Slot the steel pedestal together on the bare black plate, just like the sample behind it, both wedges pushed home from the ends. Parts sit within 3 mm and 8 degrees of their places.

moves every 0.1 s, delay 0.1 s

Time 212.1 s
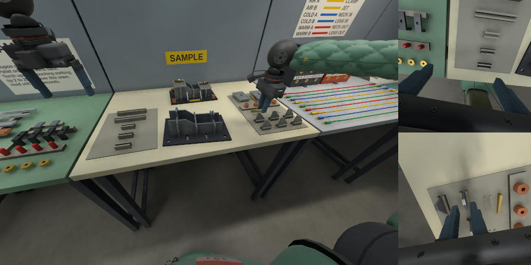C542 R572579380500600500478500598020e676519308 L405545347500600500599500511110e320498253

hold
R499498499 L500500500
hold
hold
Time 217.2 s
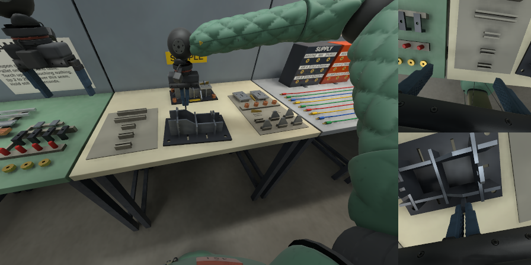C542 R488572380500600500401500488005e611498358 L406545347500600500599500511110e321498253

hold
R501506499
R501518500
R501526500e493514509
R501527500e493512508
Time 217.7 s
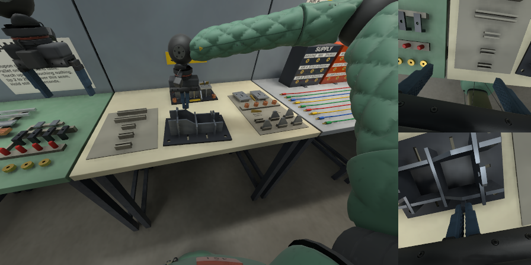C542 R488577380500600500401500488005e611500359 L406545347500600500599500511110e321498253

R501520498e494511507
R502512496
R501506496
R500502497
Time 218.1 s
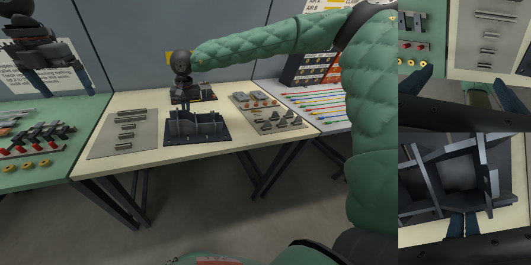C542 R488585380500600500401500488005e610503361 L406545346500600500599500511110e321498253

hold
R501501499
R502502500
R501503499
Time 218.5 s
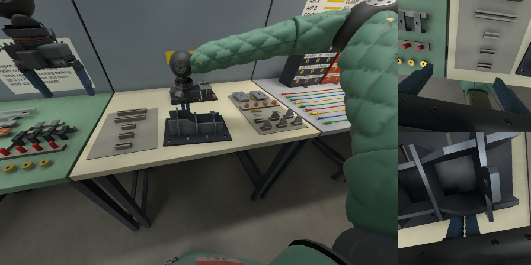C542 R488586379500600500401500488005e610504361 L406545347500600500599500511110e321498253

R501503499
hold
hold
R501500499500500500512
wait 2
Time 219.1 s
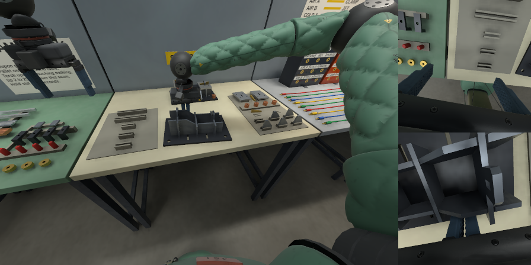C542 R488587379500600500401500488005e610505362 L406545347500600500599500511110e321498253

hold
hold
hold
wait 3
R501489499
